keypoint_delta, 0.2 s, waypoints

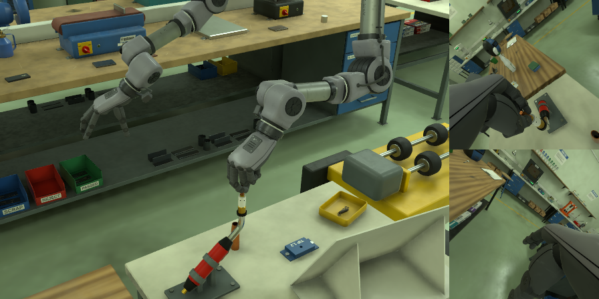R -340 672 1287, -15 99 0, -93 -14 -33, 96, tips 15 -12 123, 26 105 124, 5 106 125, -16 106 122, -40 102 103. L 46 655 987, 1 100 0, 82 -1 57, 0, tips 15 -40 123, 21 -56 125, 5 -47 122, -12 -41 57, -28 -39 51. Camera 1685, 0 49 87, 100 0 0

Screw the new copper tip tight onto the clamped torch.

R498499500502500500503502498 L499500498506500491491499509t503478489i499515494m500502500r500499499l500500500
